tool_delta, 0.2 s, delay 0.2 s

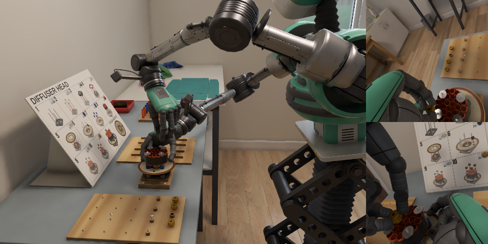R -87 418 845, -9 50 -86, -100 -2 9, 46, tips 18 5 124, 15 88 125, 6 44 74, -10 40 66, -21 39 59. L -69 341 838, 0 100 0, -58 0 81, 7, tips 16 -36 124, 24 -58 125, 6 -59 125, -10 -43 56, -22 -41 51. Base. Camera 1296, -1 34 94, 100 2 0

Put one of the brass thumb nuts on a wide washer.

R496500502500499501499t499501500i498500500m500500500r500500500l500500500 L498499513500500500493t500489496i499505498m500507497r500500500l500500500 B500500500
